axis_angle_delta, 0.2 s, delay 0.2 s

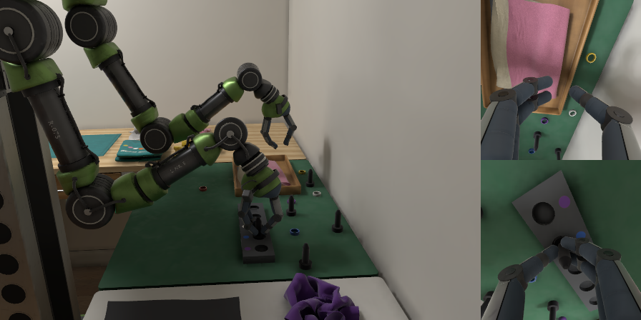R 538 -216 43, -2 2 -100, -92 39 3, 3, tips 0 -10 145, 12 9 146, -12 11 146. L 640 192 127, 12 0 -99, 98 16 12, 23, tips 0 20 145, 12 -19 146, -12 -20 146. Base. Camera 466 -1064 509, 3 94 -33, 100 -4 -2

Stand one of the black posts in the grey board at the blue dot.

right position: 0.0 0.0 -0.2; rotation: 0.02 0.98 0.21 0.1; gripper: 0.9; thumb: 0.0 -0.4 0.0; index: 0.0 0.4 0.0; middle: 0.0 0.4 0.0
left position: 0.0 0.0 0.0; gripper: 2.3; thumb: 0.0 0.1 0.0; index: 0.0 0.0 0.0; middle: 0.0 -0.1 0.0
